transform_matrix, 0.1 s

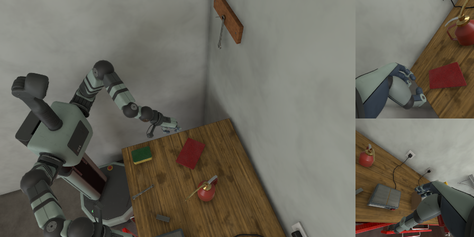R 569 -396 1390, 0 0 -100, 100 0 0, 81, tips 13 -10 103, 18 89 104, 3 90 105, -11 90 102. L 575 138 1214, 4 1 -100, -93 -37 -5, 12, tips 14 -22 91, 15 -57 91, 6 -36 62, -9 -33 55. Camera 810 -449 2327, -17 51 -84, 97 23 -6
right matrix: 0.000 1.000 -0.002 0.569 1.000 0.000 0.002 -0.396 0.002 -0.002 -1.000 1.390; gripper: 0.081; thumb: 0.013 -0.010 0.103; index: 0.018 0.089 0.104; middle: 0.003 0.090 0.105; ring: -0.011 0.090 0.102
left matrix: 0.366 -0.930 0.044 0.575 -0.931 -0.365 0.012 0.138 0.005 -0.045 -0.999 1.214; gripper: 0.012; thumb: 0.014 -0.022 0.091; index: 0.015 -0.057 0.091; middle: 0.006 -0.036 0.062; ring: -0.009 -0.033 0.055

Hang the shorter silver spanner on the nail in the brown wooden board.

right matrix: 0.000 1.000 -0.001 0.569 1.000 0.000 0.002 -0.396 0.002 -0.001 -1.000 1.390
left matrix: 0.162 -0.987 0.001 0.561 -0.987 -0.162 -0.001 0.088 0.001 0.000 -1.000 1.183; middle: 0.005 -0.036 0.062; ring: -0.009 -0.034 0.055
